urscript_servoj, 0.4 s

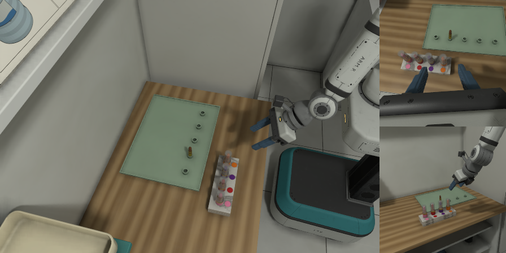R joints -48 26 130 -118 26 -32, 468 327 963, 65 16 -74, 23 -97 0, 60. Torso joints 536. Camera 513 875 1713, 18 -57 -80, -96 -28 -1
servoj([-0.8381, 0.4455, 2.2759, -2.0637, 0.4474, -0.5604])
rq_move(116)
set_torso([0.536])

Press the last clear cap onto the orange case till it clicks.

halt
